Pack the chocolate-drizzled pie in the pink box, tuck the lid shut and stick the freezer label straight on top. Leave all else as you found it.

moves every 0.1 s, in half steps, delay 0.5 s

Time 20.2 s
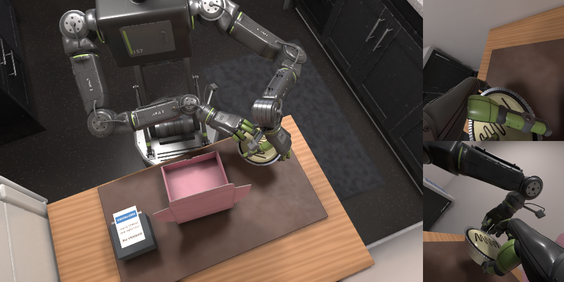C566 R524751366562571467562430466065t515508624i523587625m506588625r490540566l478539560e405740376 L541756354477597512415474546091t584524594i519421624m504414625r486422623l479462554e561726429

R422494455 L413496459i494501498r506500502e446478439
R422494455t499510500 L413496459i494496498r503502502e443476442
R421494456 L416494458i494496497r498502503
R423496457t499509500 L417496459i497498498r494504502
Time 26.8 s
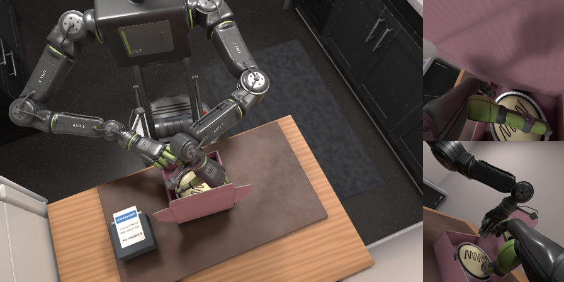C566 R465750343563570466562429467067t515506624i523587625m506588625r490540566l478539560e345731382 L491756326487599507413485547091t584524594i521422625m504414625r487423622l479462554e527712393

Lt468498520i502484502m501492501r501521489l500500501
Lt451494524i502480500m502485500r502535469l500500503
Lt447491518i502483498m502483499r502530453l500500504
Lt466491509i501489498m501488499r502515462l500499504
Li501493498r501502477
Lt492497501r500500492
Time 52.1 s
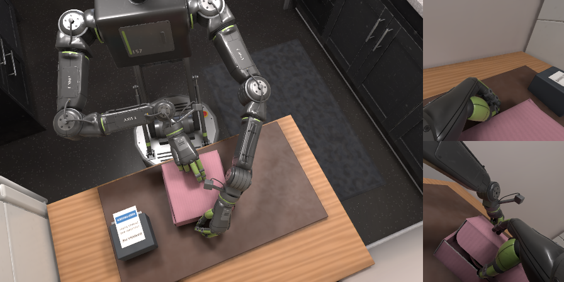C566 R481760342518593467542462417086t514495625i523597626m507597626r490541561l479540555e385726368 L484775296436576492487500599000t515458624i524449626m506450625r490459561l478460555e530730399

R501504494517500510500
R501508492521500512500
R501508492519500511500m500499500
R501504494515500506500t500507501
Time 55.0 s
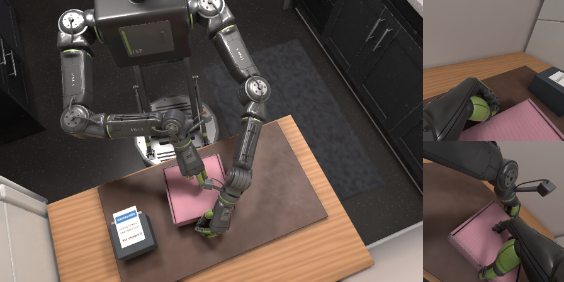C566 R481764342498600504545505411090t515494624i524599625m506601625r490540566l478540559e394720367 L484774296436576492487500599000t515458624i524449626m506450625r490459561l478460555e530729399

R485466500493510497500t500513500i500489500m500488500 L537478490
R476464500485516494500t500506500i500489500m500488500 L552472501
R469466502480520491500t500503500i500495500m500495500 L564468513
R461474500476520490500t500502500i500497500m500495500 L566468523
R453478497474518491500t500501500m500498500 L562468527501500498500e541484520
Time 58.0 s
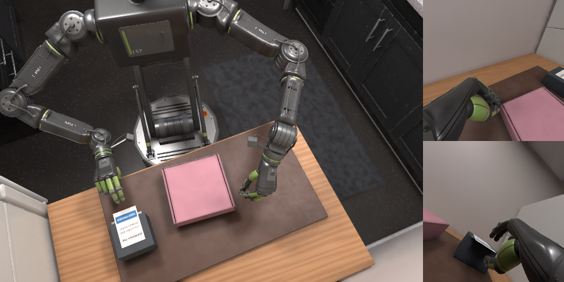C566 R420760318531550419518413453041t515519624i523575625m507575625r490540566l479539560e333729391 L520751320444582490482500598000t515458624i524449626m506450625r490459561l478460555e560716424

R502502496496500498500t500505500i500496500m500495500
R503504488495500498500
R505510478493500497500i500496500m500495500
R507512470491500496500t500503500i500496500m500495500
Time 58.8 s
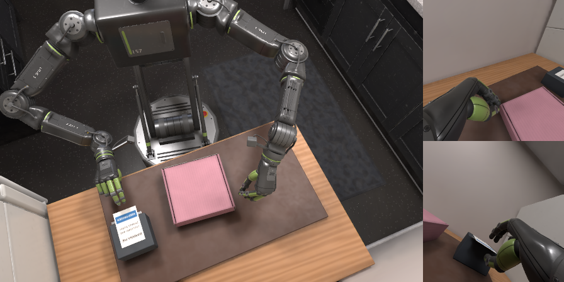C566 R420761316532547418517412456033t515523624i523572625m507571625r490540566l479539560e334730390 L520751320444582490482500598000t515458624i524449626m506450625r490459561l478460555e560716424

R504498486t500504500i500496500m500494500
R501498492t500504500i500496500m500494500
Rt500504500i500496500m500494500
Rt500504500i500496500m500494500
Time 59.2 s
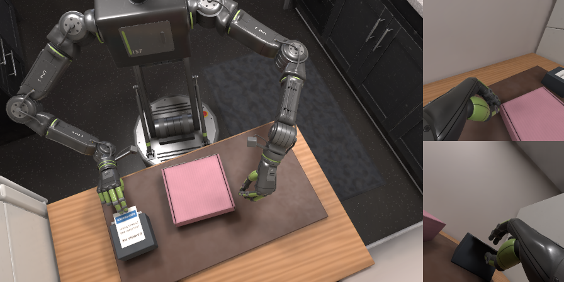C566 R423763308533542415515409461023t515526624i523566625m507564625r490540566l479539560e340734387 L520751320443582490482500598000t515458624i524449626m506450625r490459561l478460555e560716424

Rt500504500i500496500m500494499
Rt500504500i500496500m500499499
Rt499504500i500495500
Rt499504500i500495500
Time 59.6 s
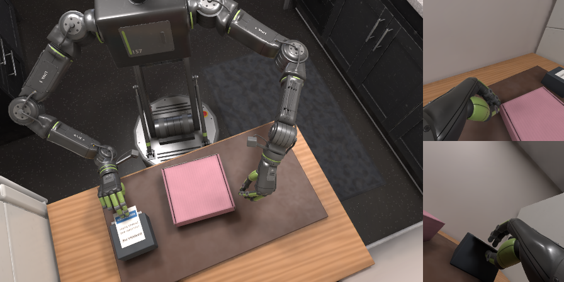C566 R424763305533542415515409461014t515530624i523562625m507558626r490540566l479539560e341733385 L520751320443582490482500598000t515458624i524449626m506450625r490459561l478460555e560716424

Rt500504500i500495500
Rt500504500i500499500
Rt500504500i500500499
Rt500501500i499497499
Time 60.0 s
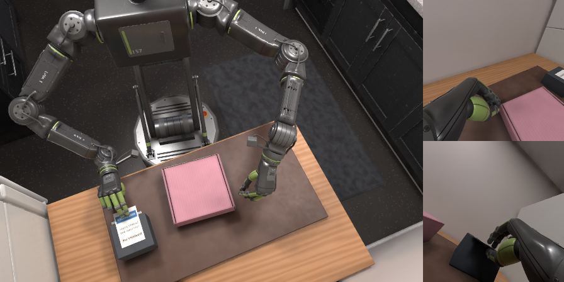C566 R424763305533542415515409461005t516535624i524557625m507555626r490540566l479539560e341733385 L520751320443582490482500598000t515458624i524449626m506450625r490459561l478460555e560716424

Rt501505498i499494498m499497498r500500499l500500499
Rt501509497i498492498m499495498r500500497l500500497
Rt501511496i498492498m499494498l501500497
Ri498492497r500500497
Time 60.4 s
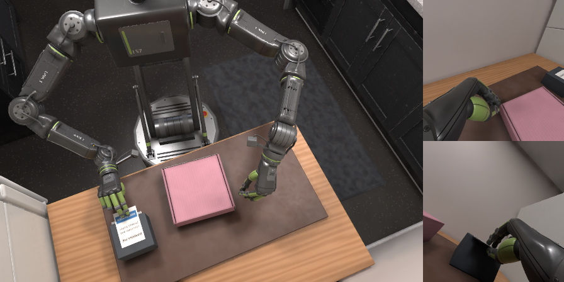C566 R423763305533542415515409461001t515539625i524555626m507555625r490540566l479539560e341733385 L520751320443582490482500598000t515458624i524449626m506450625r490459561l478460555e560716424

Rr500500497l501501498
Rl501501498
Rr500500497l500500498
Rl500500498
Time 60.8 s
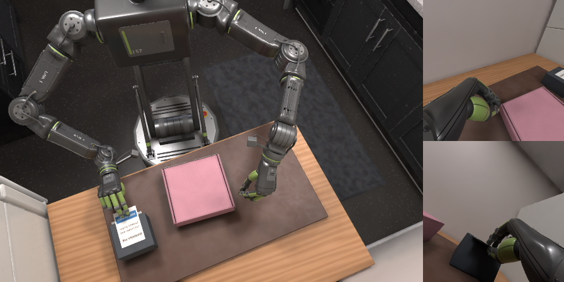C566 R424763305533542415514409461000t515540624i524554626m506554625r490540564l478539558e341733385 L520751320443582490482500598000t515458624i524449626m506450625r490459561l478460555e560716424

Rt501509497r500501497l500500498
hold
R499498502l500501498
R500494500r499501498
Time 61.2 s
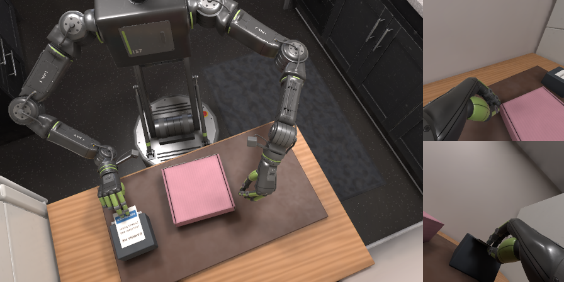C566 R424762305533541415514409461000t515541624i524554626m506554625r490540561l479540555e341733385 L520751320443582490482500598000t515458624i524449626m506450625r490459561l478460555e560716424

R500486500
R501476498
R501466498
R500456500
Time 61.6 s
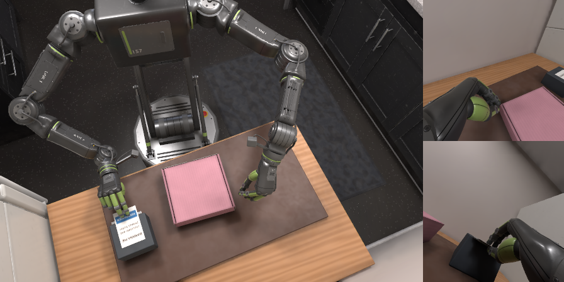C566 R424762305533541415514409461000t515541624i524554626m506554625r490541558l479540553e341733385 L520751320443582490482500598000t515458624i524449626m506450625r490459561l478460555e560716424

R498444505
R499436513e486468498
R512438523
R529446533500504500500
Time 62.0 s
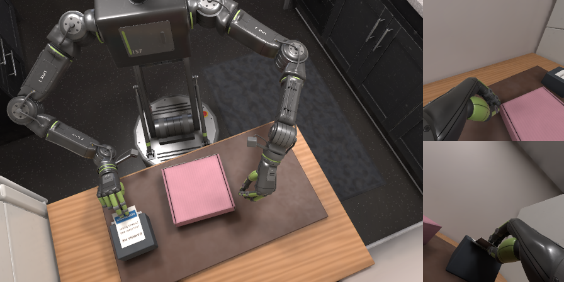C566 R424758305533542415515409461000t515541624i523552625m506553625r490542556l478541551e340732385 L520751319443582490482500598000t515458624i524449626m506450625r490459561l478460555e560716424

R555462544500506500500
R580478553499508502500e559516465
R591488556500508500500e579526460
R595490557500508500500e590532463
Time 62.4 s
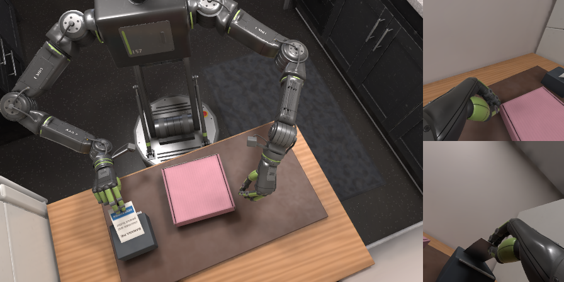C566 R424747306533542415515409461000t515541624i523552625m506553625r490542556l478541551e338727385 L520751320443582490482500598000t515458624i524449626m506450625r490459561l478460555e560716424

R592498554500508500500e596534470
R590498548498506499500e600530476
R591504542e599530484
R588508539e595526492
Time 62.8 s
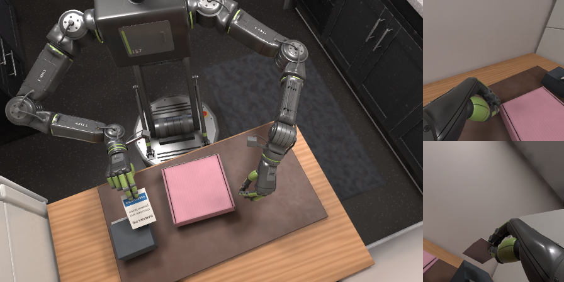C566 R440740317528542414513409460000t515541624i523552625m506553625r490542556l478541551e349729379 L520751320443582490482500598000t515458624i524449626m506450625r490459561l478460555e560716424

R583506534500500500500e591520496
R578506532t500508497i499495498m500496497r500501499l500501499e584516502
R559506526
R537502516
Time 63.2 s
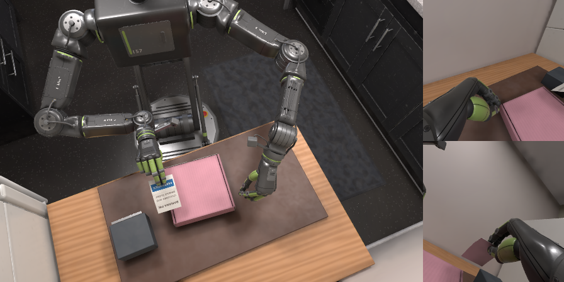C566 R458740326525542413511409460000t515541624i523552625m506553625r490542556l478541551e364734374 L520751320443582490482500598000t515458624i524449626m506450625r490459561l478460555e560716424

R516498509
hold
hold
hold
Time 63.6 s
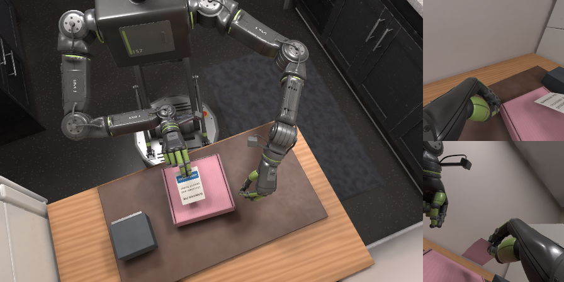C566 R477743333524542413511409459000t514541624i524552625m506553625r490542556l478542551e384739373 L520751320443582490482500598000t515458624i524449626m506450625r490459561l478460555e560716424

R497498501
hold
hold
R496500500
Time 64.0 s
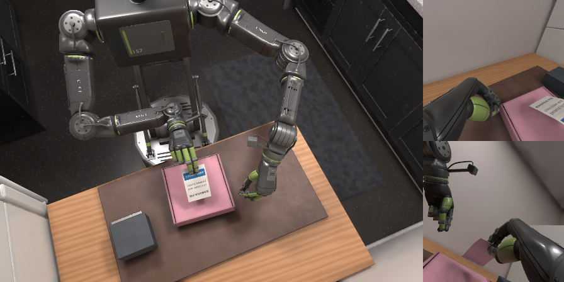C566 R480743335524542413511409459000t514541624i524552625m506553624r490543555l478542550e390740374 L520751320443582490482500598000t515458624i524449626m506450625r490459561l478460555e560716424

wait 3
R497500501 L485498500
R497506501499502497500 L470500498
R497514501501502494500 L446500494
R499518502501502492500 L430502491
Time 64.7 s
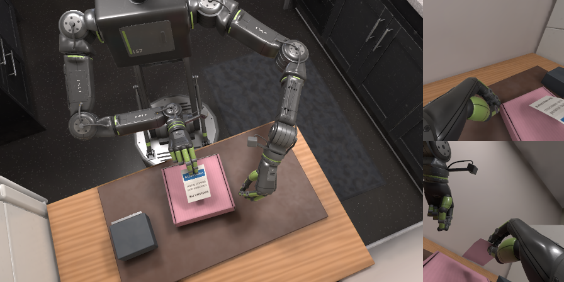C566 R480743334524542413511409459000t514541624i524552625m506553624r490543555l478542550e389740374 L520751320443582490482500598000t515458624i524449626m506450625r490459561l478460555e560716424

R499520502501502494500 L419504490
R499522502501502494500 L419506490500498500500
R498522504500502496500e508510506 L423506490
R498520505e505506502 L430508491e474500469
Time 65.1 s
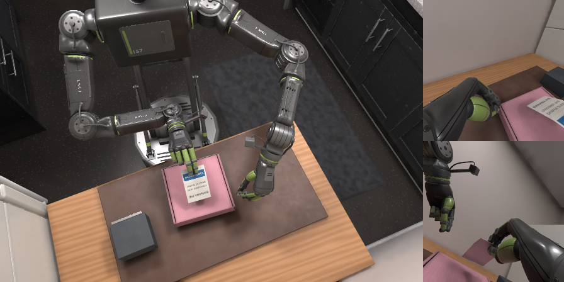C566 R480744334524541412509409460000t514541624i524552625m506553624r490543555l478542550e390742375 L516752319443582490482500598000t515458624i524449626m506450625r490459561l478460555e559717421

R497520507e503508503 L439510495
R497524507 L450514500
R496526509 L466520507
R496526509 L481522513
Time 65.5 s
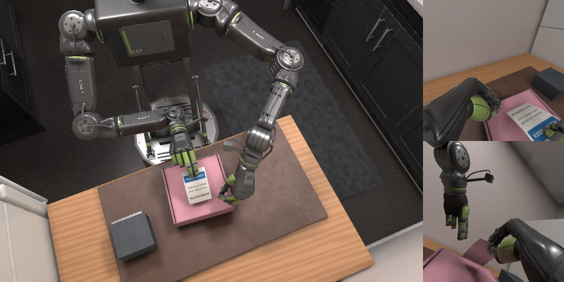C566 R480749334525541412505409459000t514541624i524552625m506553624r490543555l478542550e391745377 L501753317443582490482500598000t515458624i524449626m506450625r490459561l478460555e555717417

R496522509 L492524514
R497516507 L497522512
R496508505 L496520509
R497502503 L495518507
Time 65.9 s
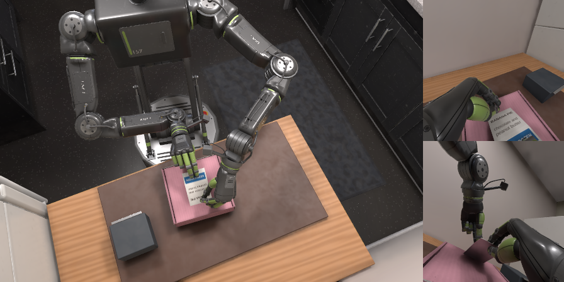C566 R480755335525541412504409459000t514541624i524552625m506553624r490543555l478542550e391747378 L487756316443582490482500598000t515458624i524449626m506450625r490459561l478460555e550719411

L497514503
R497498501 L497508503
L498506504
hold
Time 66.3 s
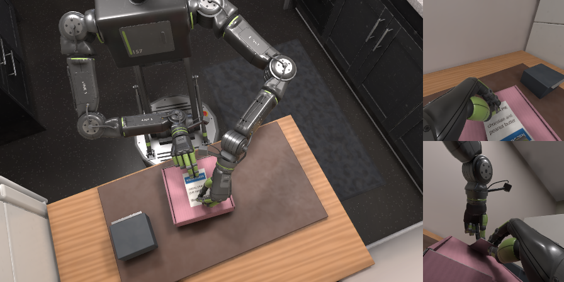C566 R479760337525541412504409459000t514541624i524552625m506553624r490543555l478542550e391750380 L486762318443582490482500598000t515458624i524449626m506450625r490459561l478460555e551722412

hold
R497496503t500504498i499497499m500498499 L498508504
Rt500499500i500499500m500499500 L498510504
Rt500498500i500502500m500502500
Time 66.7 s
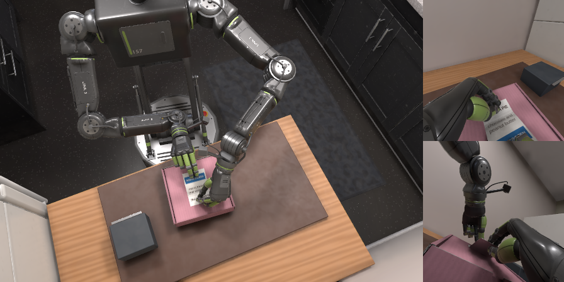C566 R479760337525541412504409459000t514541624i524552625m506553624r490543555l478542550e391750380 L485764318443582489482500598000t515459624i524449626m506450624r490459561l478460555e550722412

R498494505t500496500i500505500m500505500 L498510504
Rt500490500i500512500m500510500r500499502l500499501
R498496505t500490500m500509501r500498506l501498505
R498496505t501491500r500499505l500499504
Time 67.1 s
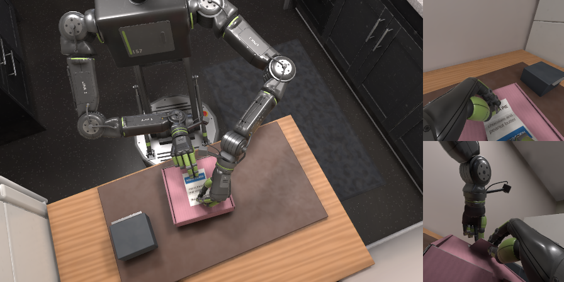C566 R479760337525541412504409459000t514541624i524552625m506553624r490543555l478542550e391750380 L486764318443582489482501598000t515459624i524449626m506450624r490459561l478460555e550723412

R498496505t501495499i500503500r500499503l500500504
Rr500499505l501499504
R498496505t501500500
Rt501501500r500500504l501499503
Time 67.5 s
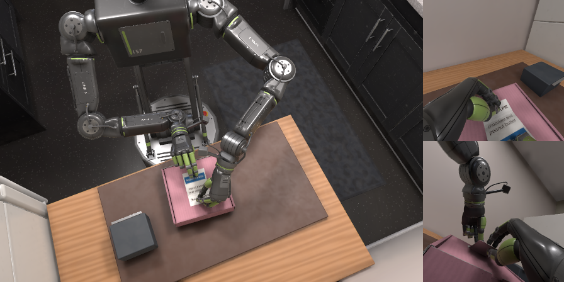C566 R479760337525541412504409459008t514534624i524557625m506559624r490542556l478542551e391750380 L485764318443581489482501598000t515459624i524449625m506451624r490459561l478460555e550723412

R498496505t501502500
Rt501503500
Rt501503500
Rt501503500 Lt501497498m500500501
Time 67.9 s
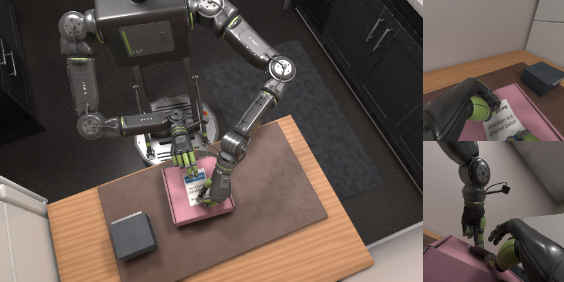C566 R479759337525541412504409459025t515525624i524565625m506564625r490540562l478540556e391750380 L485764318443581489482501598000t515459624i524450625m506452624r490459561l478460555e550723412

R498498504t501503500
hold
R498496504t501502500
hold
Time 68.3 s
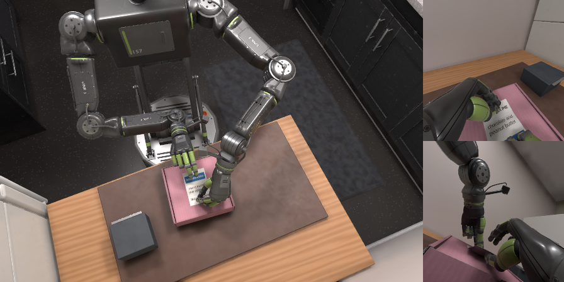C566 R479759338525541412504409459024t515526624i524565625m506564625r490540566l479539559e391750380 L485764318443581489482501598000t515459624i524450625m506451624r490459561l478460555e550723412

Rt500501500
R497498501t499500500
hold
Lt500496499
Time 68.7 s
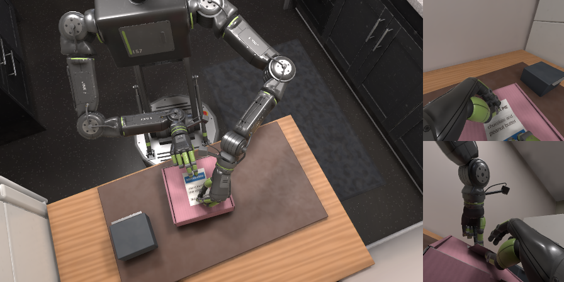C566 R479759338525541412504409459021t515528624i524565625m506564625r490540566l479539559e391750380 L485764318443581489482501598000t516459624i523450625m506452624r490459561l478460555e550723412

Rt500499500
hold
R496498505
R495498511
R494498519e500498500
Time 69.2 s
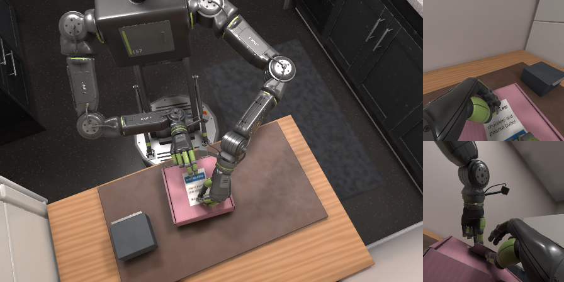C566 R479759338525541412504409459020t515530624i524565625m506564625r490540566l479539559e391750380 L485764318443581489482501598000t516459624i523450625m506452624r490459561l478460555e550723412

R491496525 L498508505
R484490532 L497502507
R474488539 L497496512
R459482543e466518513 L493490521
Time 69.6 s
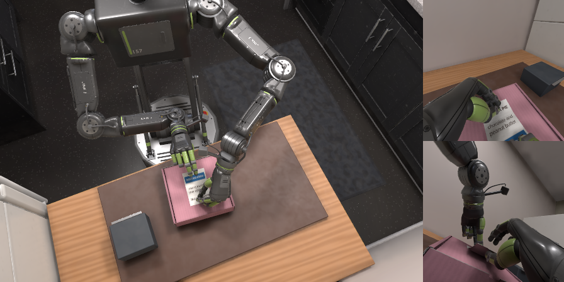C566 R479759339525541412504409459021t515529624i524565625m506564625r490540566l479539559e391750380 L485764318443581489482501598000t515459624i523450625m506452624r490459561l478460555e550723412

R445478541e452520516 L489484530
R434476530e442506507 L488488536
R431478518e439494499 L488498536
R436482507e442486498 L491510526
